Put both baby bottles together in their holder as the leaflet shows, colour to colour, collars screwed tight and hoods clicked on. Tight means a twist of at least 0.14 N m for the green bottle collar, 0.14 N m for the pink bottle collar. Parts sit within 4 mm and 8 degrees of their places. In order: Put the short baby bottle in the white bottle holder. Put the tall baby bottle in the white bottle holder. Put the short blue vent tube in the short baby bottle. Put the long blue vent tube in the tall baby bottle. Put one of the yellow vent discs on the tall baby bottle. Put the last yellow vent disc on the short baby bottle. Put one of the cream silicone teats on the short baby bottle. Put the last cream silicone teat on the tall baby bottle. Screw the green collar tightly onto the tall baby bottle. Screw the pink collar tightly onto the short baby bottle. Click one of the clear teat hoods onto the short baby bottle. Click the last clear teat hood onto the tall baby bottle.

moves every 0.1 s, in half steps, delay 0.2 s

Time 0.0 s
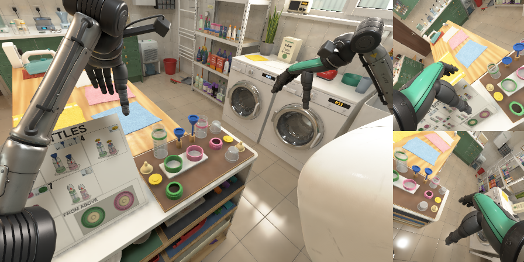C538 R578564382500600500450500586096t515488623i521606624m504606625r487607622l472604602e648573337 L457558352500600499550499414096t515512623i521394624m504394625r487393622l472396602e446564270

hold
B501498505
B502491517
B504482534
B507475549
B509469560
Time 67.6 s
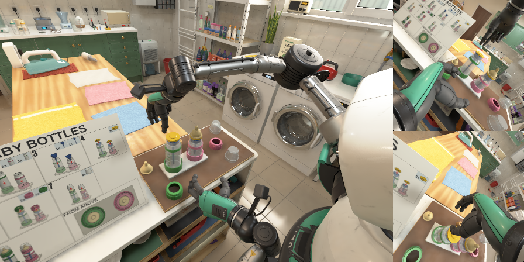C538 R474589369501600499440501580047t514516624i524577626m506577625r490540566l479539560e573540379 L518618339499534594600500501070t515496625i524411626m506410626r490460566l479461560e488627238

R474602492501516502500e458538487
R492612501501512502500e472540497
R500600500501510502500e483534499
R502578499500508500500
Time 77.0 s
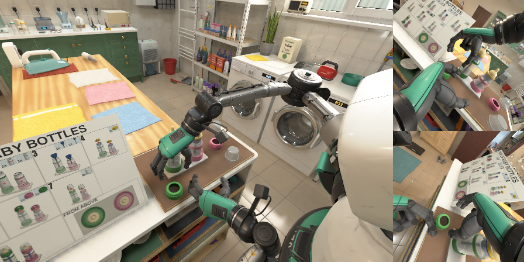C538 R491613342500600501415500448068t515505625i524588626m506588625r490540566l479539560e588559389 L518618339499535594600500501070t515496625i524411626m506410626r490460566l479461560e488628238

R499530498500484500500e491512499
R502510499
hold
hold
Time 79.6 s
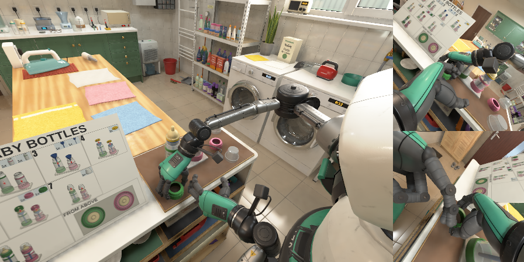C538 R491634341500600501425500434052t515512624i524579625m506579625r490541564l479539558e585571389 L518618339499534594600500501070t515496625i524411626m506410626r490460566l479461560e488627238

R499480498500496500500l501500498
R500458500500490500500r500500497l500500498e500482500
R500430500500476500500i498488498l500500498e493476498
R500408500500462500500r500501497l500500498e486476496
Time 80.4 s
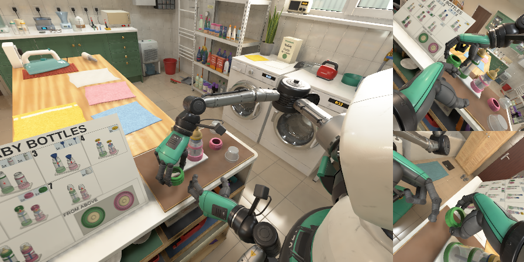C538 R491613341500600500448500415051t515513624i524578625m506578625r490541558l479540553e582565388 L518618339499535594600500501070t515496625i524411626m506410626r490460566l479461560e488627238

R498398520501450497500r500501499l500501499e452470478 L486500509500492500500
R496408537501446497500e446468472 L470500518500486500500
R491424562501446497500 L458500527500480500500e524516515
R488438578502450499500 L453500529500478500500e531518517
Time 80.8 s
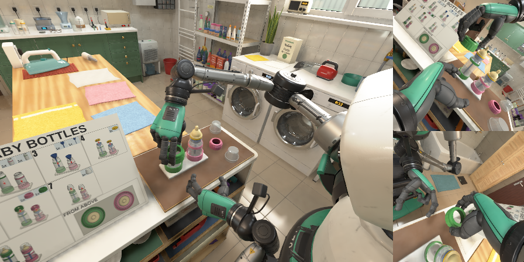C538 R491591344499600500481500402051t515513624i524578625m506578625r490542557l478541551e573559385 L516618340496534594600500505070t515496625i524411626m506410626r490460566l479461560e488627238

R490460575502456499500 L458504525500480500500e524514519
R492476564502462499500 L463500521500482500500e520510516
R493488555501464497500e451470455 L467500520500484500500e528514514
R494504544501470497500e462460456 L463500521500482500500e527512518
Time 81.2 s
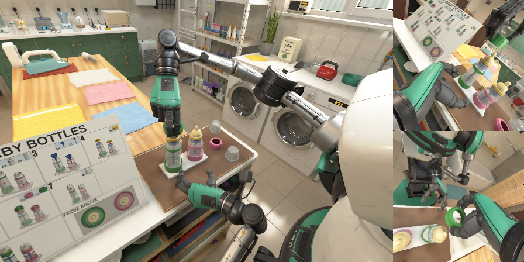C538 R488580359499600500516500401051t515513624i524578625m506578625r490542556l478541551e561554378 L506618346482534592598500519070t515496625i524411626m506410626r490460566l479461560e493630242

R496522531504474499500e473466465 L456502526500478500500e518504530
R498524520504482501500e485482480 L455502528500478500500e512496536
Re495492491 L460500526500482500500e507494533
L474498517500488500500
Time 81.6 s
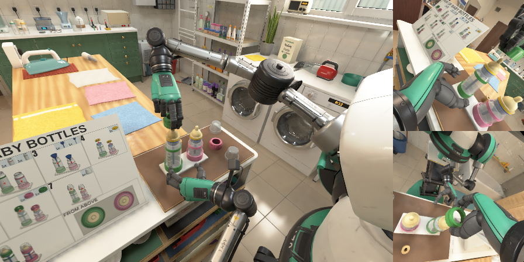C538 R487582367500600500536500407051t515513624i524578625m506578625r490542556l478541551e553548370 L497618351470534589595500532070t515496625i524411626m506410626r490460566l479461560e498632247

hold
hold
hold
hold
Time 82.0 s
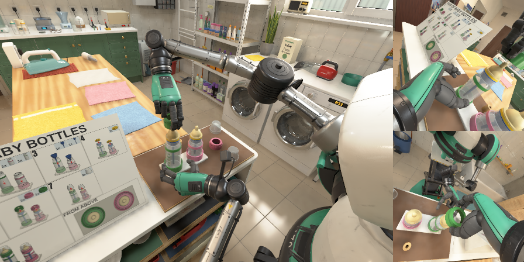C538 R487582368500600501537501407051t515513624i524578625m506578625r490542556l478541551e553547369 L492618354463534586592500539070t515496625i524411626m506410626r490460566l479461560e499631252

hold
hold
L500500500
R502500499
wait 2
R500518500 L500498513
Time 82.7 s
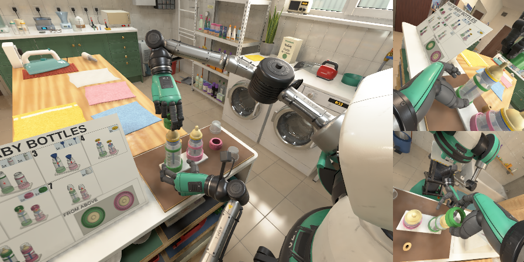C538 R487582368500600501537501407051t515513624i524578625m506578625r490542556l478541551e553547369 L492618354463534586592500539070t515496625i524411626m506410626r490460566l479461560e499631252

R497538499 L498496526
R498548501 L495496535
R501544502 L491498537
R502538499 L488498534
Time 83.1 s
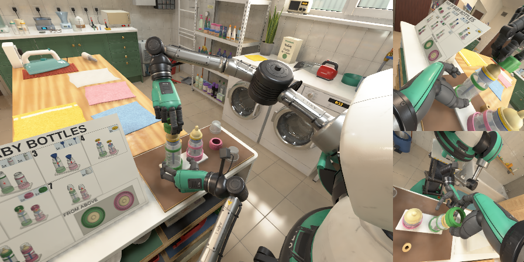C538 R487588367500600501537501407051t515513624i524578625m506578625r490542556l478541551e553548370 L492618357463534586592500539070t515496625i524411626m506410626r490460566l479461560e499631254

R501530497 L488498532
R499526498e501506504 L489498529
R500524500e499504503 L490500527
R500514500 L493500517
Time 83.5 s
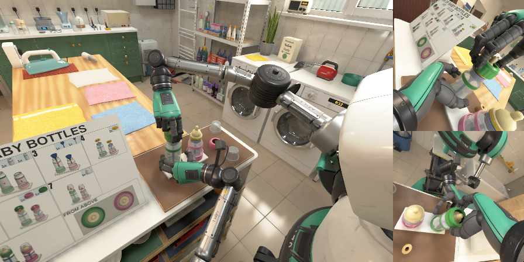C538 R487595367500600501537501407051t515513624i524578625m506578625r490542556l478541551e555552372 L489618365463534586592500539070t515496625i524411626m506410626r490460566l479461560e501629259

hold
hold
hold
Lt500498500i500502500m500503500
Lt500496500i500504500m500505500
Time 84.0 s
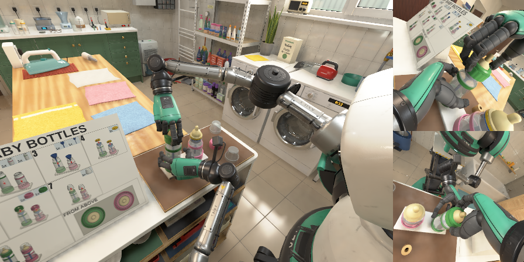C538 R487598367500600501537501407051t515513624i524578625m506578625r490542556l478541551e555553372 L488618367463534586592500539070t515496625i524411626m506410626r490460566l479461560e501628261

hold
Lt500496500i500504500m500505500
Lt500496500i500504500m501505500
Li500504500m501505500
Lt500496500i500505500m500500499
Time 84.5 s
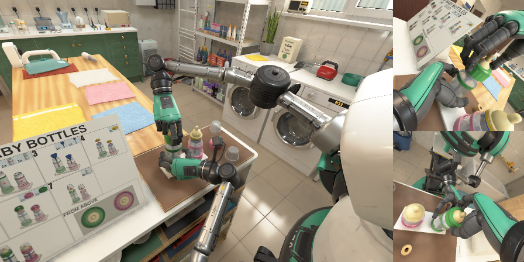C538 R487598367500600501537501407051t515513624i524578625m506578625r490542556l478541551e555553372 L488618367463534586592500539061t515492625i524415626m506416626r490460566l479461560e501628261

Lt500496500i500505500
Lt500496500i500499500
Li500502500m500504500
Lt500488499i499507499m500508499r500500498l500500498
Lt501480497i499513498m500512498r500500497
R500502500500504500500 Lt501478496i499513498r500500497l500500497
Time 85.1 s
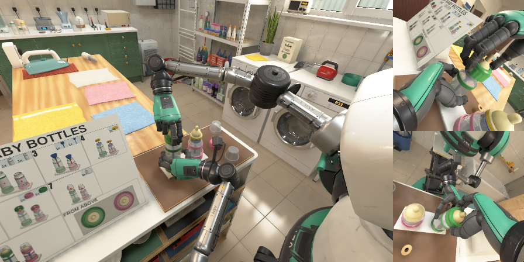C538 R487598367500600501537501407051t515513624i524578625m506578625r490542556l478541551e555553372 L488618367463534586592500539054t515487625i524418626m506417625r490460566l479461560e501628261

R501502502500524500500 Lt501477495i499514498m500513497r500500497
R499502503500548500500 Lt501477496r500500497l501499498
R499502503500576500500 Lr500500497l501499498
R499502503498596501500 Lr500500497l500499498
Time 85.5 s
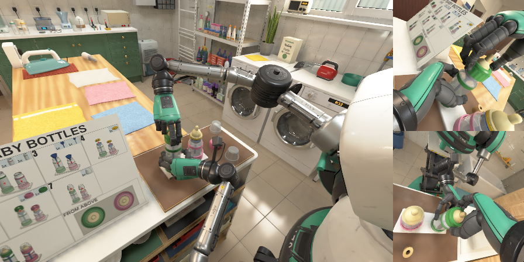C538 R487598367500600501527501404051t515513624i524578625m506578625r490542556l478541551e556553374 L488618368463534587592500539051t515486624i524420625m506418625r490460562l479460556e501628261

R501500502499606503500
R499500503499608503500e605482536 Lr500499497l500500498e498500501
R498500501499608503500
R498500501499608503500e581462508 Ll500499498
